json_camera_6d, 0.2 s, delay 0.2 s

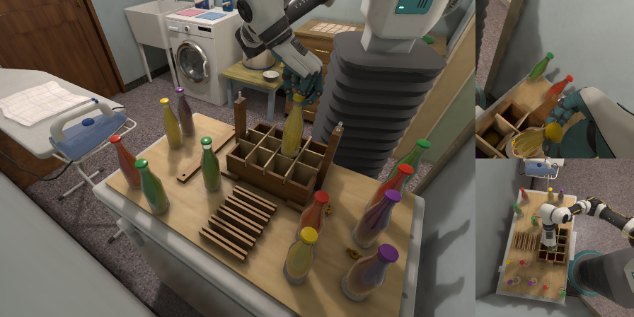R 147 -147 558, 4 71 71, 90 28 -33, 18, tips 15 29 124, 24 62 125, 6 64 125, -10 43 56, -22 42 51. Base. Camera 1425, -3 -71 -70
{"arm": {"position": [0.147, -0.147, 0.558], "rotation": [0.427, -0.651, 0.628, 0.904, 0.276, -0.328], "gripper": 0.018, "thumb": [0.015, 0.029, 0.124], "index": [0.024, 0.062, 0.125], "middle": [0.006, 0.064, 0.125], "ring": [-0.010, 0.043, 0.056], "little": [-0.022, 0.042, 0.051]}, "base": [0.000, 0.000, 0.000]}

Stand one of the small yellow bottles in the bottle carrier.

{"arm": {"position": [0.146, -0.140, 0.567], "rotation": [0.427, -0.651, 0.628, 0.904, 0.277, -0.327], "gripper": 0.003, "thumb": [0.017, 0.046, 0.119], "index": [0.022, 0.053, 0.122], "middle": [0.006, 0.057, 0.122], "ring": [-0.010, 0.042, 0.056], "little": [-0.021, 0.042, 0.051]}, "base": [0.000, 0.000, 0.000]}
